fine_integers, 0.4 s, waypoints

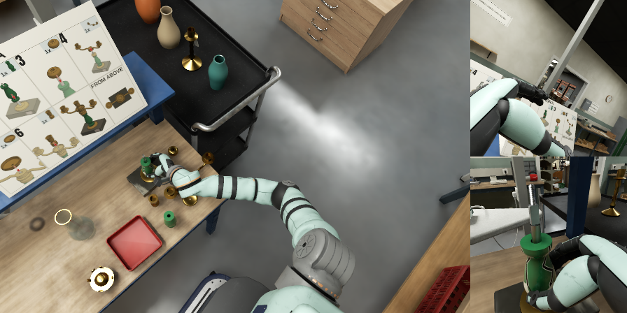R 571 -238 938, 56 46 -69, 64 -77 0, 34, tips 13 15 104, 20 61 105, 5 62 105. L 432 228 1434, -3 -100 -6, -96 4 -27, 81, tips 13 10 103, 18 -89 104, 3 -89 105. Base. Camera 188 -22 1952, 17 -39 -91, -80 -59 11
57120,-23834,93786,-25112,-8994,-10724,3354,1305,1504,10433,2010,6084,10540,545,6152,10490,43224,22848,143408,10839,-14710,13539,8060,1271,1027,10333,1784,-8897,10428,343,-8946,10526,0,0,0

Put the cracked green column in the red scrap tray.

57126,-23835,97038,-25115,-9004,-10735,1894,1389,2622,10268,1915,5409,10421,539,5502,10303,43223,22848,143408,10843,-14705,13533,8060,1269,1025,10334,1784,-8896,10429,343,-8945,10527,-6,-5,0
